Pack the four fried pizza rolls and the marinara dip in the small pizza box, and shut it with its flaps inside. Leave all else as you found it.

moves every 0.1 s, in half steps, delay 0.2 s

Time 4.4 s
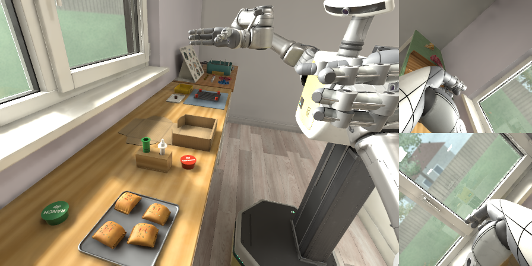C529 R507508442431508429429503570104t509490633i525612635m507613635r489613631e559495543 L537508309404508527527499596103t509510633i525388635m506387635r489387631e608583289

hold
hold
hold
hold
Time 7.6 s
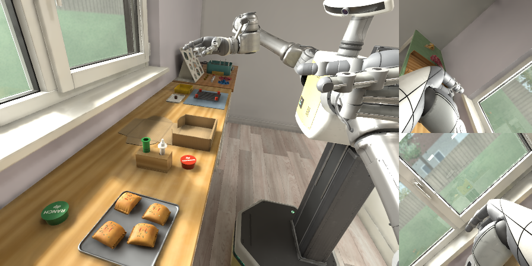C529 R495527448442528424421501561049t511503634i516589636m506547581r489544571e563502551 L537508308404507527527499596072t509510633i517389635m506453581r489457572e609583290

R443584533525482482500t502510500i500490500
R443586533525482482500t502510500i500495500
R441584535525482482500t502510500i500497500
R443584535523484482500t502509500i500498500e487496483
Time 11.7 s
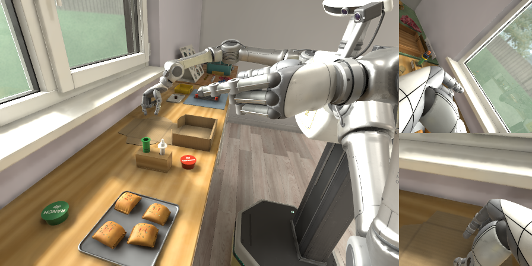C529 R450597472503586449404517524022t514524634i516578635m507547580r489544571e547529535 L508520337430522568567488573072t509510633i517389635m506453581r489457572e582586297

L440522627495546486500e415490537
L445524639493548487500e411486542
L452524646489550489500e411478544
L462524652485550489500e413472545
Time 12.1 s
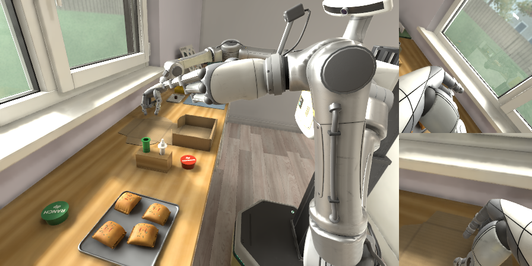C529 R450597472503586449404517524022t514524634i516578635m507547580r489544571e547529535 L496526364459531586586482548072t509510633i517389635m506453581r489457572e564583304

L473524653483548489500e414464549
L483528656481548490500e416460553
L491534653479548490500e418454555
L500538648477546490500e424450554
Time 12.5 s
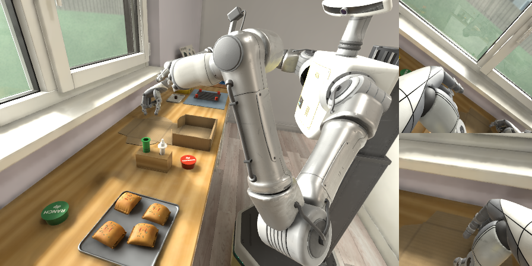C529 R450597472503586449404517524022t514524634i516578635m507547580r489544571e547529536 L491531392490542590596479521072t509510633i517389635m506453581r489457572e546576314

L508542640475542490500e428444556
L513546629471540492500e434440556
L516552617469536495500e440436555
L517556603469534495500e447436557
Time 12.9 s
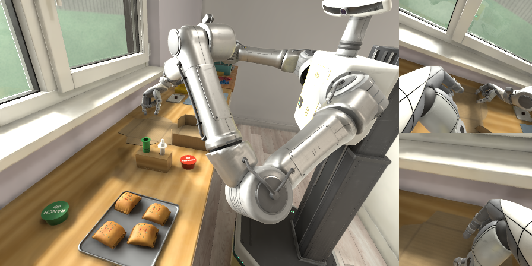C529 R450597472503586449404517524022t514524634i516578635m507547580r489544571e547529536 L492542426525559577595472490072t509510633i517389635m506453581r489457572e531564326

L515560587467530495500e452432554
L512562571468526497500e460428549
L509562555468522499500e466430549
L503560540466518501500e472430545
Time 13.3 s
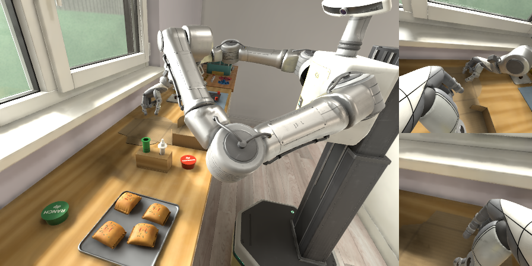C529 R450597472503586449404517523022t514524634i516578635m507547580r489544571e547529536 L496556444543573553590464476072t509510633i517389635m506453581r489457572e521549337

L498556524466514503500e476434546
L491550511468512503500e481434540
Re498514496 L486546501470510502500e487436535
L479540492472506504500e491440533
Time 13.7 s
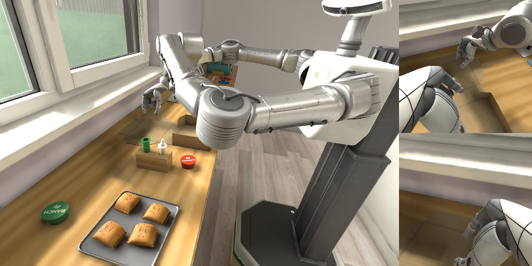C529 R450597472503586449404517523022t514524634i516578635m507547580r489544571e547529536 L496568449548582531588459475072t509510633i517389635m506453581r489457572e516534345

L477534484474504506500e494442529
L476528480476502506500e496452526
L476520476478502506500e498456524
L478516476480502506500e500462520
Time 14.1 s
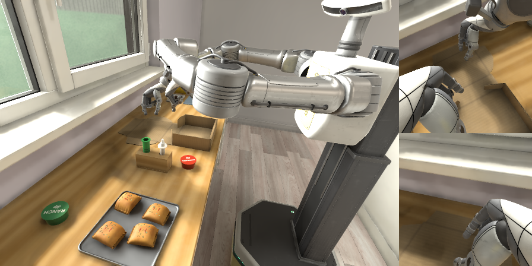C529 R450597472503586449404517523022t514524634i516578635m507547580r489544571e547530536 L490578445546588510588456480072t509510633i517389635m506453581r489457572e515522351

L478510476484500505500e500468520
L480506478486498505500e500472520
L484504481488498503500e501478514
L489500485490500503500e499484516
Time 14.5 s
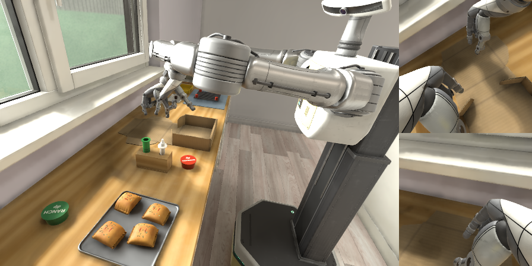C529 R450597472503586449404517523022t514524634i516578635m507547580r489544571e547530536 L485581440544590499589457485072t509510633i517389635m506453581r489457572e515514354

L493500489e499492510
L498500494
hold
hold
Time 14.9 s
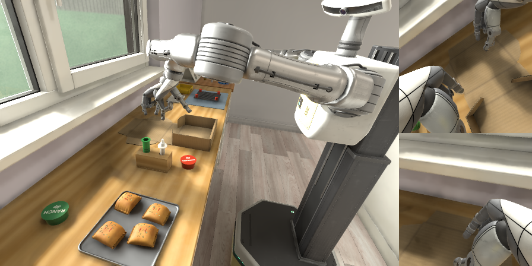C529 R450597472503586449404517523022t514524634i516578635m507547580r489544571e547530536 L483581437542590494590457487072t509510633i517389635m506453581r489457572e515511355

hold
hold
L504496500
L506496500
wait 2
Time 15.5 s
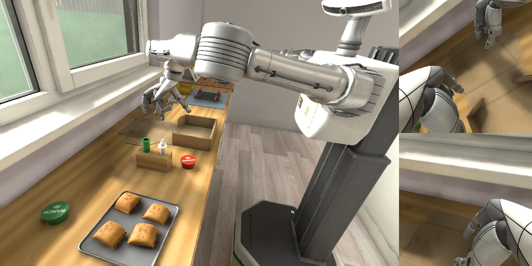C529 R450597472503586449404517523022t514524634i516578635m507547580r489544571e547530536 L483581437542591495590457487072t509510633i517389635m506453581r489457572e516511355

hold
R498506496 L502508500t501495501i500503501
R494514495 L502518498498500500500t501492501i499506501
R487524491 L502532498t502490500i500509500
R483530489 L502540498t502490500i500510500
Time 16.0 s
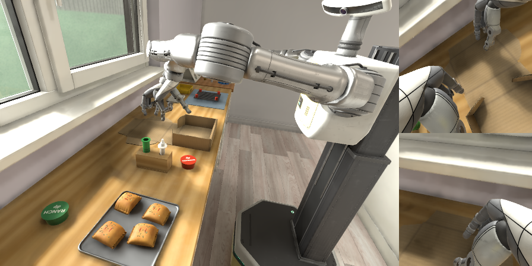C529 R449599471503586449404517523022t514524634i516578635m507547580r489544571e546531535 L483584437542590494590457488063t510504634i516395636m506453581r489457572e515512356

R485532487 L502544496500498502500t502490500i500509500
R487530491502500500500 L502540496t500498500i499505500
R496524494 L504536498t500489500i500510500m500500498r501499498
R502520498 L504530502t500499500i500499500m500500499r501499500
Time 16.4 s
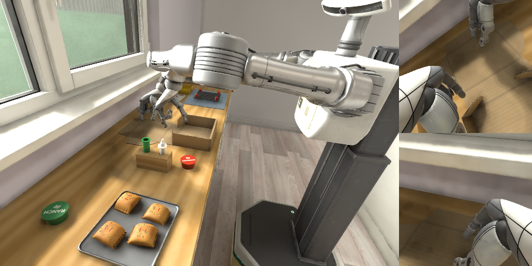C529 R446605470504586449404518523022t514524634i516578635m507547580r489544571e544537529 L483592436542591494590458488049t511494634i516405636m506453581r489457572e514516356

R502514502 L510522503t500497500i500500499
R502510502 L517518507t500497500i500504500
L531510509t501480498i502522498m500500498r500500498
L543502512t500501500i500501500m500500501r500501500
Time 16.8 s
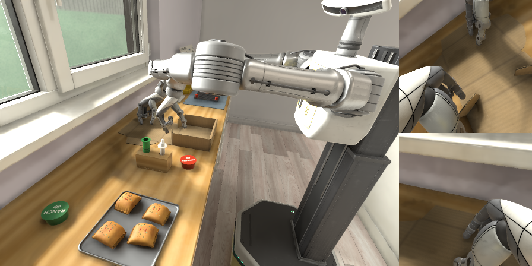C529 R445609469503586450404517523022t514524634i517576635m507547580r489544571e544540528 L485598437542591494590458489040t512488634i516411636m506453579r490456572e514519356

L548498504t499505500
Ri499504501 L550498494i499488500
L545500482i500494500
Ri499505501 L538498473i500497500
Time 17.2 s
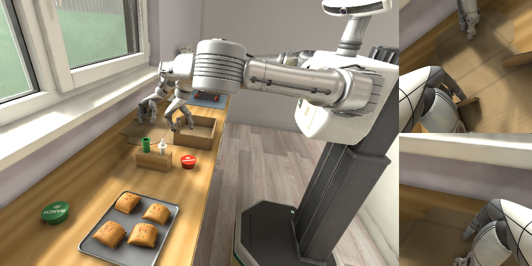C529 R445609469503586450404517523021t514524634i517575635m507547580r489544571e544540528 L494598438541591494590458488041t512488634i516408635m506453580r490457571e514518355

L529498467
Ri498505501 L521500466i500501500
Ri498506501 L514500473i500503500
L509498483i499504500
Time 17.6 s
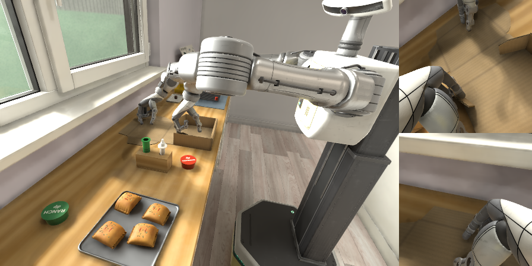C529 R445609469503586450404517523021t514524634i517575635m507547580r489544571e544540528 L500598431541591494590459488044t512489634i516404635m506453580r490457572e516516348

Ri498507500 L503498494i499504500
Li499505500
hold
Ri498508501 Li500505500
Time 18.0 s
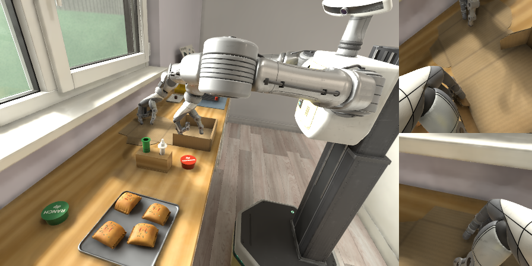C529 R445609469503586450404517523021t514524634i516576635m507547580r489544571e544540528 L501598429541591494590458488043t512489634i516406635m506453580r490457572e517516346

L499498510
L492498523
Ri498508501 L479500536i499502500e487504541
L467500543
L459498542i500499500
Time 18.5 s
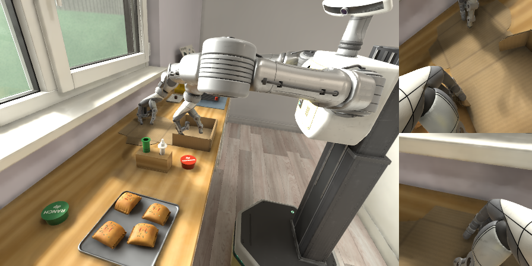C529 R445609469503586450404517523022t514524634i516577635m507547580r489544571e544540528 L498598433542591494590458488041t512489634i516411635m506453580r490457572e516516351

Ri499508501 L459498540502498500500i501498500
L466500555512496499500i501498500
L476500574522492498500
Ri498508501 L484500592528486498500i500499500
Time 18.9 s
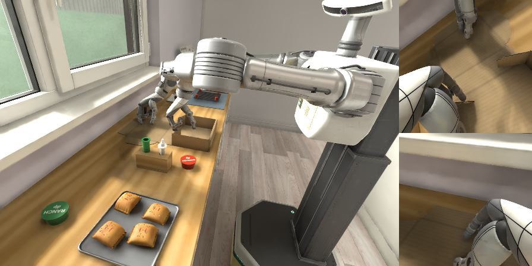C529 R445609469503586450404517523022t514524634i516577635m507547580r489544571e544540528 L490598444543590497590457488041t512489634i516410635m506453580r490457572e513519360

L490500599532484497500
L504500592528486500500
L516500573522490500500
L529500538
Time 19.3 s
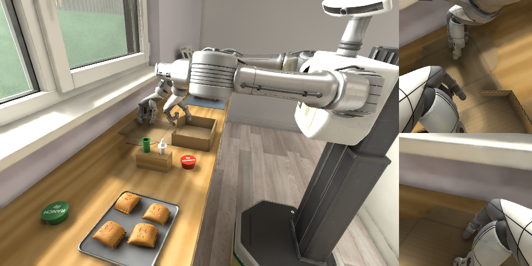C529 R445609469503586450404517523022t514524634i516578636m507547580r489544571e544540528 L488599462544588517590457488042t512489634i516409635m506453580r490457572e512526368

L537500505
L541498487502498500500
L547498482
L547498490
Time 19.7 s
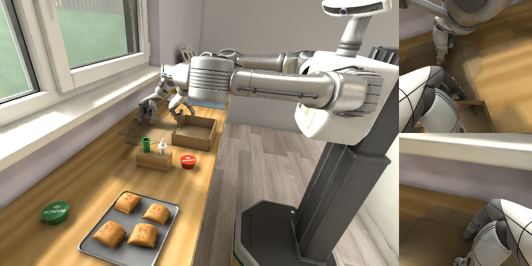C529 R445608469503586450404517523022t514524634i516578636m507547580r489544571e544540528 L494599468543587525590458488042t512489634i516409635m506453580r490457572e512526368

L548500500e500488504
Ri498507500 L545500512e499490514
L540498521
Ri498506500 L532500521i500502501
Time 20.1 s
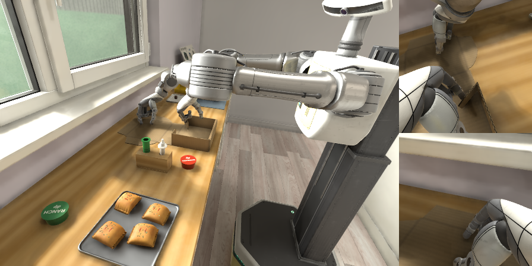C529 R445608469503586450404517523022t514524634i516578636m507547580r489544571e544540528 L504599467543587525590458489042t512489634i516408635m506453580r490457572e512523367

Ri498506501 L522498520
L513498511i500503500
L506500505
hold
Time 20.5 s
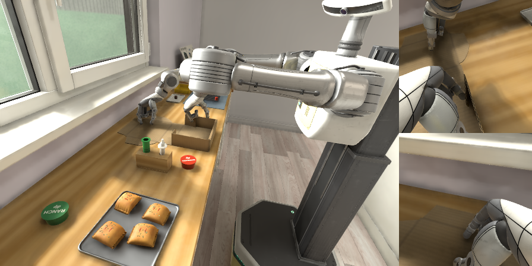C529 R445609469503586450404517523022t514524634i516578635m507547580r489544571e544540528 L509599471544586525590458489042t512489634i516408636m506453580r490457572e512523371

hold
L500498496
L493498493
Ri499506500 L480498482
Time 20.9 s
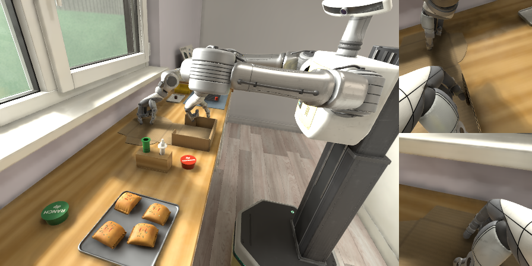C529 R445608469503586450404517523022t514524634i516578636m507547580r489544571e544540528 L510599472544586525590458489042t512489634i516409635m506453580r490457572e512523371

L466498475
Ri499505500 L454498476
L451492484i500499500
L455474496
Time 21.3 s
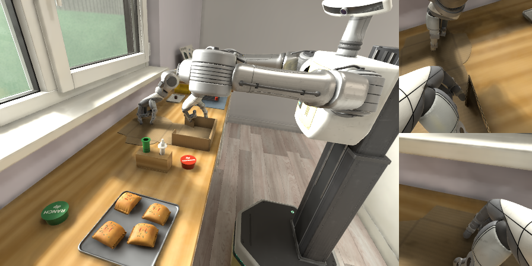C529 R445609469503586450404517523023t514524634i516579635m507547580r489544571e544540528 L503598467544586525590458489041t512489634i516410635m506453580r490457572e512524367

Ri499504501 L466454505i500499500
L480444506
L492446503
L498464500
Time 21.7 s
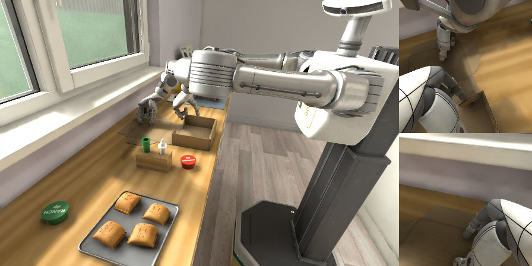C529 R445609469503586450404517523023t514524634i516578635m507547580r489544571e544540528 L495592467544586525590458488042t512489634i516409635m506453580r490457572e512521367

L500488500
hold
hold
Ri499504501
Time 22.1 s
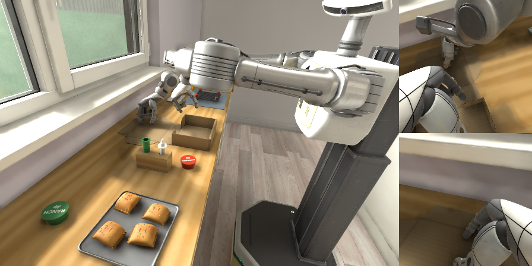C529 R445609469503586450404517523022t514524634i516578635m507547580r489544571e544540528 L495586467544586525590458489042t512489634i516409635m506453580r490457572e512519367

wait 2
Ri499504500 L500500500
hold
Ri498503500
hold
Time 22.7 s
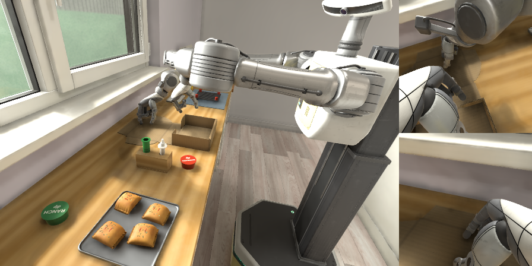C529 R445609469503586450404517523022t514524634i516578635m507547580r489544571e544540528 L494586468544586525590458489042t512489634i516409635m506453580r490457572e512519367

hold
R504500500 L499496486500498502500t500499500i500501500
R504496500 L495492468500494504500t500499500i501503500m500500499
R506484501 L493486442502488506500t500495500i501508500m500500497r500500497
R509472507498500500500 L491482420503482508500t500499500i500501500m501500500r500499500
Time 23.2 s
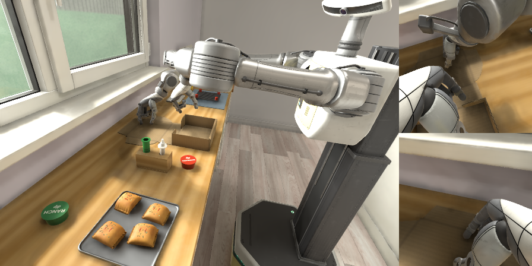C529 R445608469503586450404517523023t514524634i515579636m507547580r489544571e544540528 L494586465542587526591459490041t512489634i516411635m506453580r490457572e513518363

R520462522496500500500i501499500e512478529 L488478403503478510500i499500500m500500501
R535462539494498500500i501497500 L487476395501478510500t500501500i499496500
R551462560492496501500 L487474391501476510500e539474408
R562464573488496501500 L487476393501476510500e543476414
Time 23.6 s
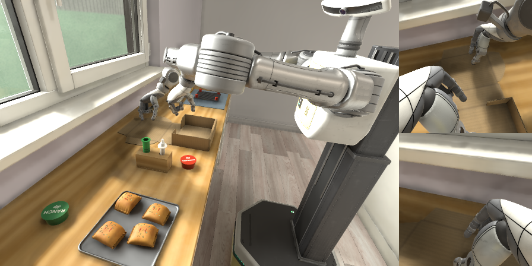C529 R449602474503585448404517523023t514524634i516580636m507547580r489544571e547534536 L490582445531589534594466503038t512488634i516413635m507453580r490456571e518513345

R567464583486496501500 L485476393503476510500e547480418
R569466585486494501500 L485476393503476510500
R569466585488494501500 L485476393501476510500
R571466584488494501500 L487478393501476510500
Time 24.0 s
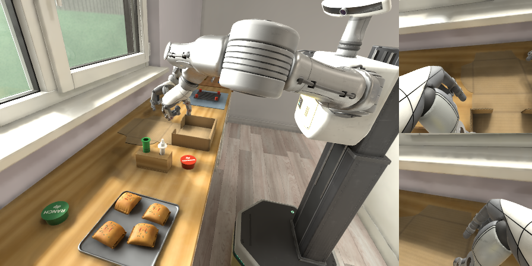C529 R462595490503581441403517518023t514524634i516578636m507547580r489544571e561532555 L486577422517590541594473520039t512487634i516411635m506453580r490456571e529508325

R571464582486494501500 L485482393501476512500
R569466583486494501500 L485486391503476512500
R565468579488494501500 L485496393503476510500
R558472569488496501500 L485506393501476510500e558500449
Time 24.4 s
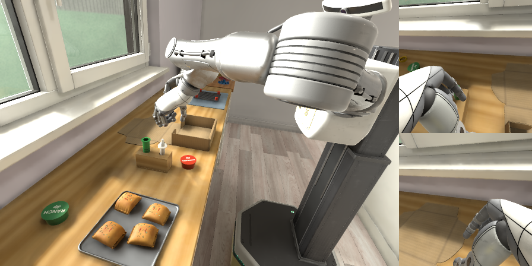C529 R477587507504575434402517514022t514524634i516578636m507547580r489544571e579534571 L482573399502590544591480536039t512487634i516411635m506453580r490456571e543507309

R542478551 L485516393501476510500e555498457
R527486532494498499500 L485522393503476512500
R513492515 L485524393503476512500
L485524393501474512500
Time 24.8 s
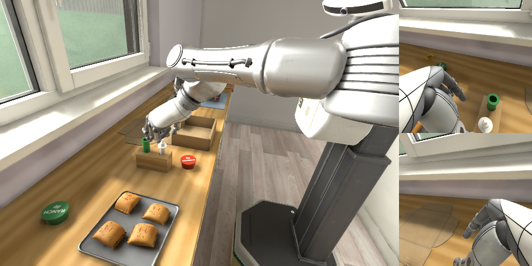C529 R486582519505571430402518511022t514524634i516578636m507547580r489544571e591535577 L477577373485588545584486553039t512487634i516411635m506453580r490456571e556507298

L485524393501474512500
L487524395503476512500
L487522395503476512500
L487522395501476510500
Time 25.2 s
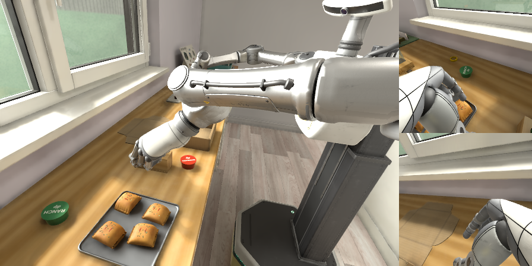C529 R486582519506571430402518510022t514524634i516578636m507547580r489544571e592536578 L473581353472585544575491566039t512487634i516411635m506453580r490456571e567508292

L485522395501474510500
L485522397503474512500
L486520403503476512500
L489518415501480510500
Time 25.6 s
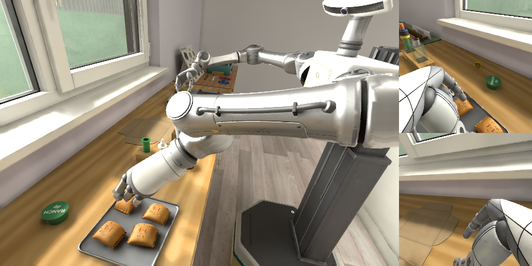C529 R486582519506571430402518510022t514524634i516578636m507547580r489544571e592536578 L468587328456581539561495579039t512487634i516411635m506453580r490456571e573509289

L493512438501486508500
L495508462500490504500
L499502482
hold
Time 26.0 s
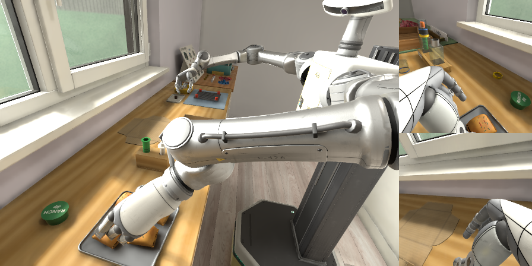C529 R486582519506571430402518510022t514524634i516578636m507547580r489544571e591536578 L466590316450579535554496584039t512487634i516411635m506453580r490456571e575509288

hold
hold
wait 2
L502496504
hold
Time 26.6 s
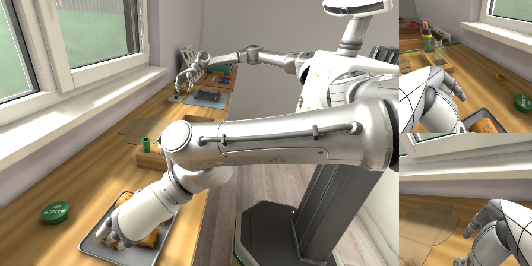C529 R486582519506571430402518510022t514524634i516578636m507547580r489544571e591536578 L466590316449579535553497585039t512487634i516411635m506453580r490456571e575509288

hold
hold
L497508506
L487520515e467508511
L478538524
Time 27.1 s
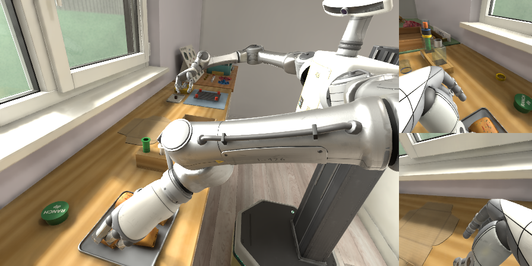C529 R486582519506571430402518510022t514524634i516578636m507547580r489544571e591536578 L465590316449579535553497585039t512487634i516411635m506453580r490456571e574510288

L472546528
L476548524
L481540518500498502500
L487534513
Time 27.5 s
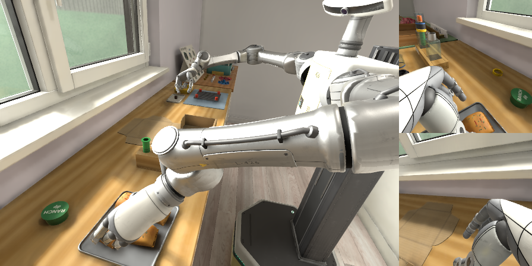C529 R486583519506571430402518510022t514524634i516578636m507547580r489544571e591536578 L461599321450579535553497585039t512487634i516411635m506453580r490456571e565514292

L491528511
L495522506
L496514504
hold
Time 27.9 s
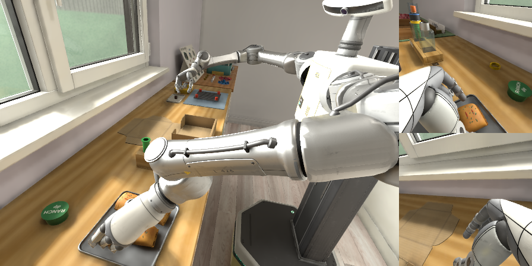C529 R486582519506571430402518510022t514524634i516578636m507547580r489544571e592536578 L457607324449579535552497585039t512487634i516411635m506453580r490456571e560518293

L502500500
hold
hold
Li500502500
Lt500496500i500505500
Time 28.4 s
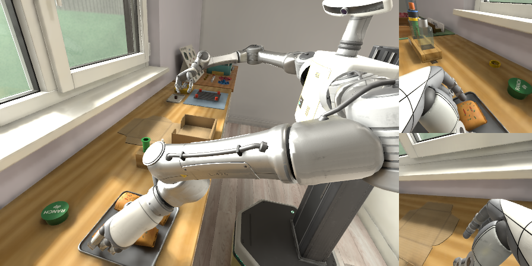C529 R486582519506571430402518510022t514524634i516578636m507547580r489544571e592536578 L457608324449579534552497585039t512487634i516411635m506453580r490456571e559519294

hold
Lt500497500i500505500
Li500505500
Lt500499500i500505500
Lt500498500i500505500
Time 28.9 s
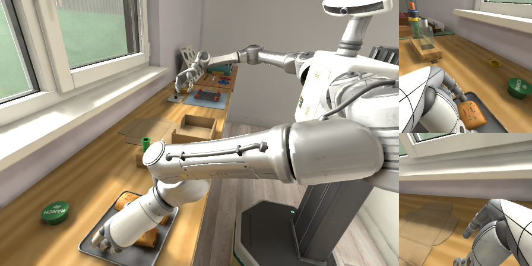C529 R486582519506571430402518510022t514524634i516578636m507547580r489544571e592536578 L457608324449579534552497585032t513484634i516418635m506453580r490456571e559519294

Lt500497500i500501500
Li501503500
Lt500494499i501508499m500500497r500500497
Lt500494499
Lt500493499i500509498m500500496r500500497
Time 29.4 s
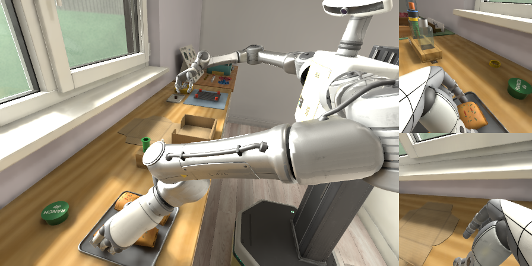C529 R486582519506571430402518510022t514524634i516578636m507547580r489544571e592536578 L457608324449579534552497585030t513483634i517420636m506453579r490456571e559519294

Lt500492499m500500497r499500497
Lt500492499m500500497r499500497
Lt501492499i501506499m500500497r500500497
Lt500492499m500500497r500499497
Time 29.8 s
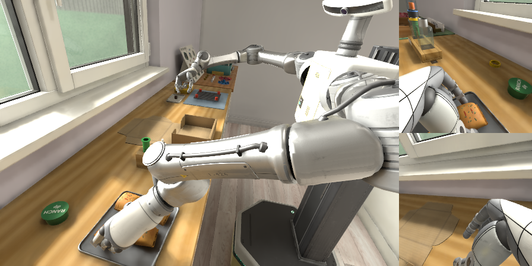C529 R486582519506571430402518510022t514524634i516578636m507547580r489544571e592536578 L457608324449579534552497585027t513482634i516422635m507453575r489456566e559519294

hold
L502494502t500493499i501507499m500499497r500499498
L502486502t500494499r500499498
L502466502
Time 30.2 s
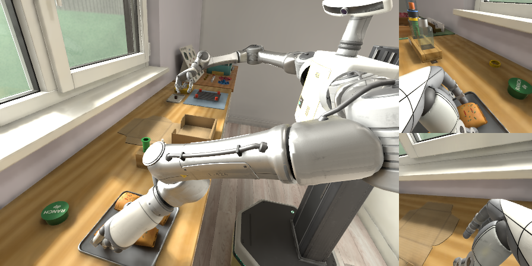C529 R486582519506571430402518510022t514524634i516578636m507547580r489544571e592536578 L457607324449579534552497585026t514480634i517423635m507453571r489455563e559519294

L505446508498502500500t500494499
L510430527498504500500t500494499
L516428549500506498500t500494499i500506499
L522436572500508498500t500494500
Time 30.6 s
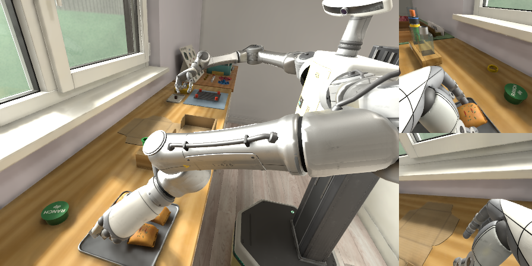C529 R486582519506571430402518510022t514524634i516578636m507547580r489544571e592536578 L458596327449579534554498584024t514479633i517424635m507452570r489454562e562515293

L526448590498512498500e489482511
L528452600498514498500t500494499i501507499
L529452602498514498500t500494499
L531454602498514498500t500493499
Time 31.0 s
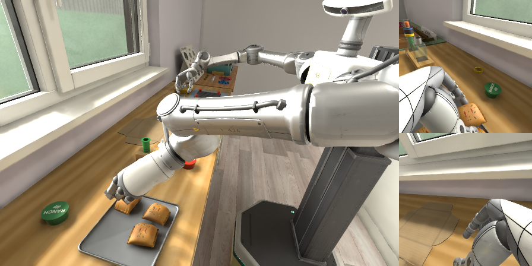C529 R486583519506571430402518510022t514524634i516578636m507547580r489544571e592536578 L464585347453580537560498580024t514478634i516425635m507452570r489454562e562510294

L528454600498514498500t500493499
L528454600498512498500t500493499
L529454602498512498500t499494499e455486534
L531458604498514496500t499494499e453484536
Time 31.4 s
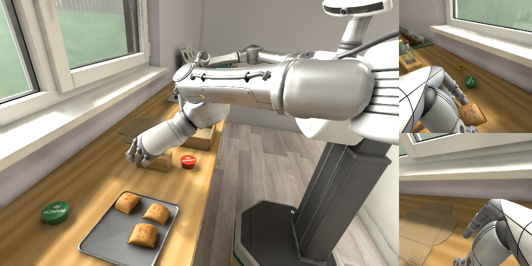C529 R486582519506571430402518510022t514524634i516578636m507547580r489544571e592536578 L469577365457581539567499575023t514478634i517425635m507452570r489454562e556509298

L531462602498514496500t499494499e449486542
L531474602498514498500t499494499e444492549
L529486604498514498500t499494499e438498555
L529504604500514498500t499494499e433506566
